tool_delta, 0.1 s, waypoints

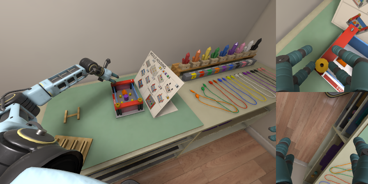R 473 329 104, 0 100 0, -76 0 65, 112, tips 19 -66 131, 19 66 131, -19 66 131, -19 -66 131. L -168 461 590, 34 77 54, 84 1 -54, 35, tips 19 25 131, 19 -26 132, -19 -20 133, -19 19 133. Base. Head 27 45. Camera 603, 0 71 71, 100 0 0

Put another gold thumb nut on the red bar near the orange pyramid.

R499501500500500500500i500500500m500500500r500500500 L494500503500500499500t500500500i500500500m500514496r500486496 B500500500 E503500
